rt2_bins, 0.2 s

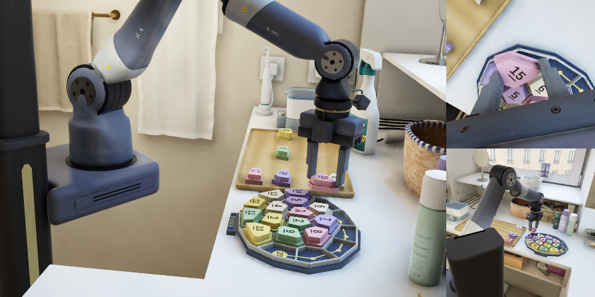R 226 -502 71, 1 0 -100, 12 -99 0, 49. Base. Camera -629 -1000 414, 71 64 -29, 68 -74 4

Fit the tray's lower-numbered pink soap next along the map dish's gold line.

0 121 121 124 128 129 142 152 128 128 128
